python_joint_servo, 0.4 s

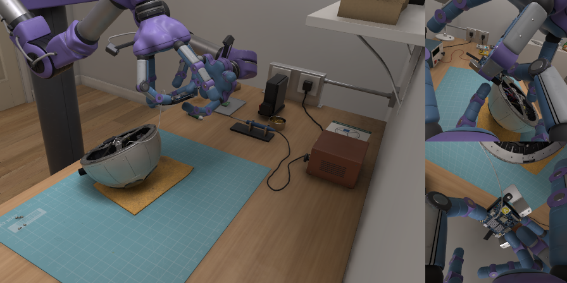R joints 33 -8 99 44 -138 -23, 693 -209 1017, 40 0 -92, 25 96 11, 49, tips 0 -33 164, 123 0 175, 1 35 167, -116 0 177. L joints 48 -13 36 111 -105 86, 679 -167 1007, -13 -99 -6, -51 2 86, 37, tips 0 28 179, 143 0 160, 0 -28 179, -144 0 159. Camera 1091 -835 1336, -38 78 -50, 88 47 8
right.servo_j([0.568, -0.144, 1.725, 0.766, -2.405, -0.402])
right.gripper.move(0.049)
right.move_thumb(0.000, -0.033, 0.164)
right.move_index(0.123, 0.000, 0.175)
right.move_middle(0.001, 0.035, 0.167)
right.move_ring(-0.116, 0.000, 0.177)
left.servo_j([0.829, -0.227, 0.624, 1.944, -1.832, 1.510])
left.gripper.move(0.037)
left.move_thumb(0.000, 0.028, 0.179)
left.move_index(0.143, 0.000, 0.160)
left.move_middle(0.000, -0.028, 0.179)
left.move_ring(-0.144, 0.000, 0.159)

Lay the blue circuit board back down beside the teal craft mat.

right.servo_j([0.577, -0.136, 1.702, 0.765, -2.397, -0.373])
right.gripper.move(0.034)
right.move_thumb(0.000, -0.025, 0.159)
right.move_index(0.129, 0.000, 0.170)
right.move_middle(0.000, 0.021, 0.159)
right.move_ring(-0.116, 0.000, 0.176)
left.servo_j([0.821, -0.150, 0.675, 2.039, -1.932, 1.589])
left.gripper.move(0.036)
left.move_index(0.146, 0.000, 0.157)
left.move_ring(-0.146, 0.000, 0.158)
